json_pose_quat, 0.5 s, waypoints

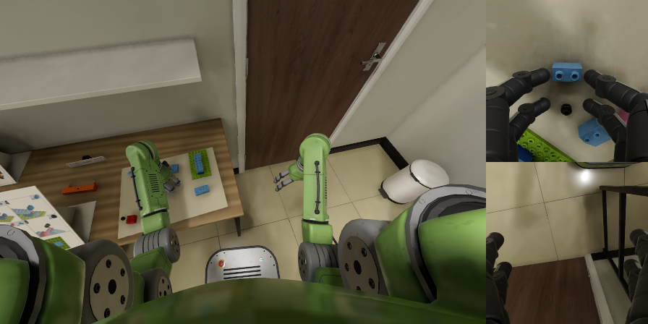R 388 -246 102, 0 0 -100, 0 100 0, 126, tips 18 -74 147, 18 74 147, -18 74 147, -18 -74 147. L 461 300 36, 0 0 -100, 55 83 -1, 34, tips 18 25 147, 18 -26 147, -18 -27 147, -18 27 147. Base. Camera 100 -6 782, 52 -5 -86, -9 -100 0
{"right": {"position": [0.388, -0.246, 0.102], "rotation": [0.001, 0.000, -1.000, 0.000], "gripper": 0.126, "thumb": [0.018, -0.074, 0.147], "index": [0.018, 0.074, 0.147], "middle": [-0.018, 0.074, 0.147], "ring": [-0.018, -0.074, 0.147]}, "left": {"position": [0.461, 0.300, 0.036], "rotation": [0.001, -0.289, -0.957, 0.002], "gripper": 0.034, "thumb": [0.018, 0.025, 0.147], "index": [0.018, -0.026, 0.147], "middle": [-0.018, -0.027, 0.147], "ring": [-0.018, 0.027, 0.147]}, "base": [0.000, 0.000, 0.000]}

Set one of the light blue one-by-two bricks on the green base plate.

{"right": {"position": [0.387, -0.246, 0.102]}, "left": {"position": [0.461, 0.300, 0.028], "rotation": [0.000, -0.289, -0.957, 0.002], "gripper": 0.010, "thumb": [0.018, -0.012, 0.129], "index": [0.018, 0.023, 0.119], "middle": [-0.018, 0.020, 0.122], "ring": [-0.018, -0.020, 0.122]}}
